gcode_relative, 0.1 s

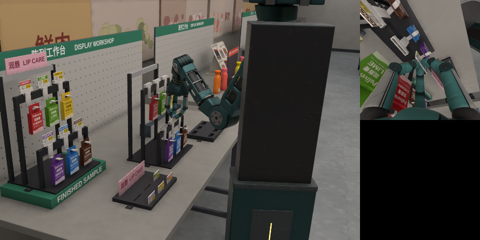R 405 308 212, 1 9 -100, -99 -13 -2, 0, tips 0 -7 151, 10 6 152, -6 4 152. Base. Camera -1119 249 700, 95 2 -32, 3 -100 3

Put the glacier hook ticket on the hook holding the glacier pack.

G91 G1 X16.0 Y3.3 Z0.5 A-0.2 B-0.4 C1.0 S0.0
